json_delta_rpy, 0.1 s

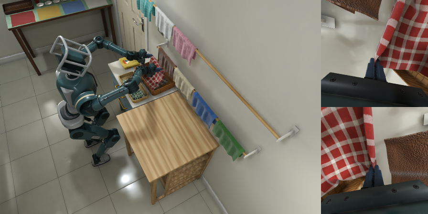R 697 -45 178, 92 4 -39, 39 3 92, 4. L 698 125 199, 93 4 -38, -38 -1 -93, 4. Base. Camera 4 -1210 1510, 31 50 -81, 87 -49 3

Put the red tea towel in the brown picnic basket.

{"right": {"position": {"x": 4.2, "y": 0.6, "z": -3.8}}, "left": {"position": {"x": 4.2, "y": 0.4, "z": -2.9}, "rotation": {"roll": 0.0, "pitch": -0.3, "yaw": -0.1}, "grip": 0.04}}
